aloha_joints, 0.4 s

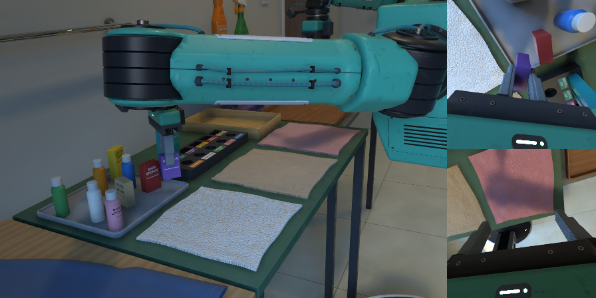R joints 114 60 -92 126 -69 98 -113, 431 -256 989, 0 0 -100, 0 -100 0, 110. L joints 101 52 -106 105 95 -82 111, 573 275 838, 0 0 -100, 85 -53 0, 21. Torso joints 493. Base. Camera -68 942 1173, 55 -77 -33, -82 -57 -6
[1.769, 0.903, -1.843, 1.840, 1.652, -1.427, 1.931, 0.19, 1.992, 1.045, -1.610, 2.201, -1.208, 1.707, -1.965, 1.00, 0.493, 0.000, 0.000, 0.000]

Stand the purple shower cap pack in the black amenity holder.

[1.889, 0.892, -1.797, 1.816, 1.762, -1.546, 1.999, 0.16, 1.993, 1.045, -1.609, 2.199, -1.206, 1.708, -1.966, 1.00, 0.492, 0.000, 0.000, 0.000]
